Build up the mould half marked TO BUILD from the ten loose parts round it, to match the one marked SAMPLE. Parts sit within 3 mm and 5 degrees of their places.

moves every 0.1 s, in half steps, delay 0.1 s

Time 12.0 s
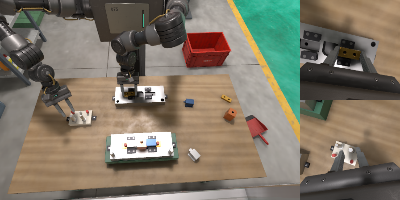C560 R409684336527587458416500445034e351587398 L479697372503593463400500494060e524598380

L502504501
L501500503
hold
hold
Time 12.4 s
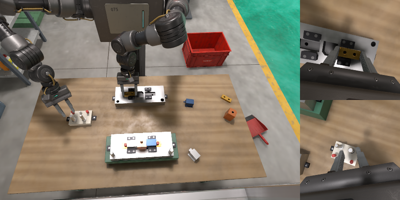C560 R409684336527587458416500445034e351587398 L479697372502593464400500494060e524598380

L502500501
L500502500
L500504500
L500504500
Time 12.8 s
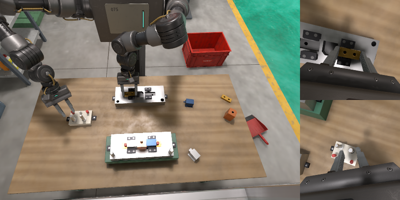C560 R409684336527587458416500445034e351587398 L479698372502593464400500494060e524598380

hold
L500500500
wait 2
L500500500500500500511
hold
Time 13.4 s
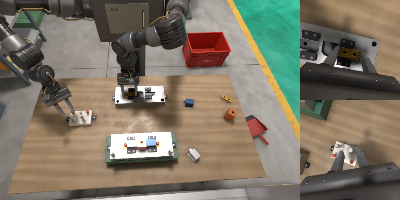C560 R409684336527587458416500445034e351587398 L479698372502593464400500494060e524598380

hold
hold
hold
hold
